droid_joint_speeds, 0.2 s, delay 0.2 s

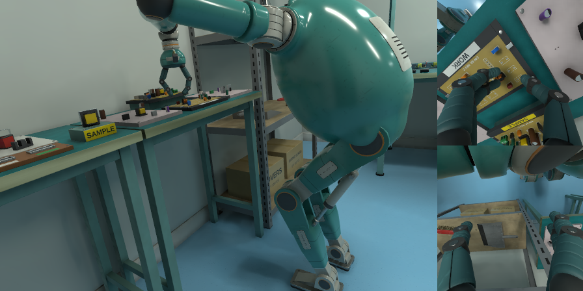R joints 53 110 40 135 -30 113 167, 220 -283 1036, 1 -1 -100, 0 100 -1, 126, tips 0 -75 146, 12 74 147, -12 74 147. L joints 120 98 -81 123 -76 86 103, 434 306 866, 1 0 -100, 62 79 1, 33, tips 0 27 146, 12 -24 147, -12 -24 146. Torso joints 331. Base. Camera -321 1001 949, 62 -73 -29, -78 -61 -12

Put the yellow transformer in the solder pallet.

[0.00, 0.01, 0.00, 0.00, 0.00, -0.01, 0.00, 0.00, 0.000, 0.000, 0.000, 0.000, 0.000, 0.000, 0.000, 0.000, 0.000, -0.23, 0.32, 0.02, -0.46, 0.01, -0.02, -2.39, 0.75, 0.000, 0.000, 0.000, 0.000, 0.000, 0.000, 0.000, 0.000, 0.000, 0.000, 0.000, 0.000, 0.00]
